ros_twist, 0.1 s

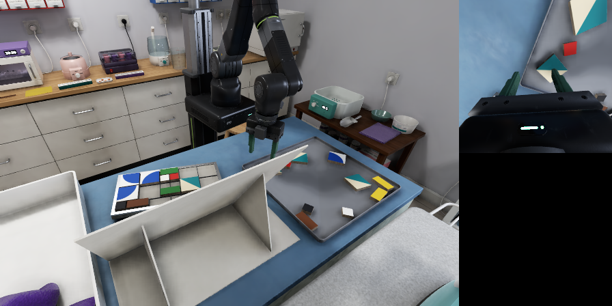R 496 -195 59, -1 -1 -100, 93 36 -1, 67. Base. Camera 944 -711 541, -62 52 -58, 64 77 1

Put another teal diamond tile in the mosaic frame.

twist: {linear: {x: 0.106, y: 0.200, z: 0.002}, angular: {x: 0.08, y: -0.06, z: 0.49}}
gripper: {position: 0.067}
cmd_vel: {linear: {x: 0.000, y: 0.000}, angular: {z: 0.00}}
